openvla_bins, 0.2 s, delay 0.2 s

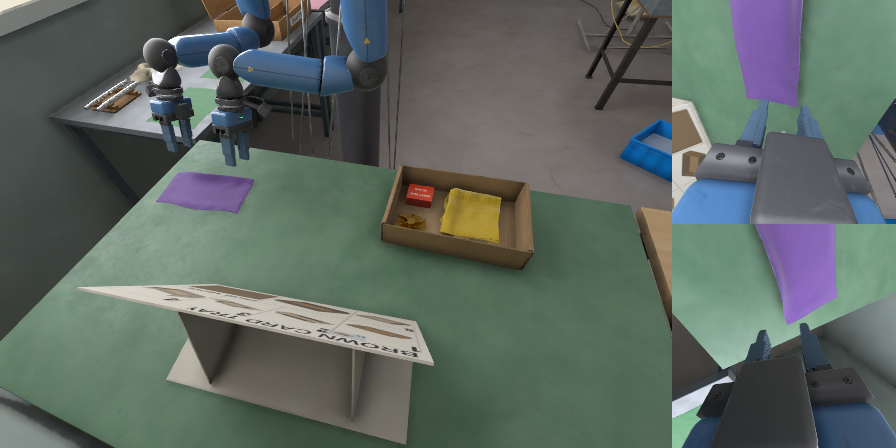R -442 -225 887, -5 85 53, -40 47 -79, 44. L -260 -174 824, -5 84 53, 41 -47 78, 44. Base. Camera 578, -9 -64 -76

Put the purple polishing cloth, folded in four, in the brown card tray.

134 124 124 139 149 141 120 119 134 117 141 147 143 119 128 128 128
